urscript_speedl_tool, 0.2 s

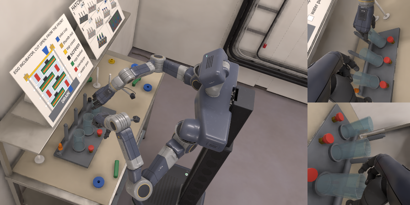R -77 1343 1120, -43 87 25, -52 -1 -85, 42, tips 15 7 124, 15 85 125, 7 44 70, -9 40 61, -21 39 56. L -30 1230 873, -17 98 -5, 43 3 -90, 42, tips 15 -7 124, 15 -86 125, 6 -43 74, -9 -40 66, -21 -39 59. Base. Camera 2344, 13 75 65, 99 -17 0

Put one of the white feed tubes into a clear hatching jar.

speedl(in_tool([0.000, 0.000, 0.000, 0.00, 0.00, 0.00]), a=5) # right
rq_move(140) # right
set_thumb([0.000, 0.000, 0.000]) # right
set_index([0.000, 0.000, 0.000]) # right
set_middle([-0.002, 0.000, 0.007]) # right
set_ring([0.000, -0.002, 0.014]) # right
set_little([-0.001, 0.002, 0.007]) # right
speedl(in_tool([0.000, 0.000, 0.000, 0.00, 0.00, 0.00]), a=5) # left
rq_move(144) # left
set_thumb([0.000, 0.000, 0.000]) # left
set_index([0.000, 0.000, 0.000]) # left
set_middle([0.000, 0.000, 0.000]) # left
set_ring([0.000, 0.000, 0.000]) # left
set_little([0.000, 0.000, 0.000]) # left
set_base([0.000, 0.000, 0.00])
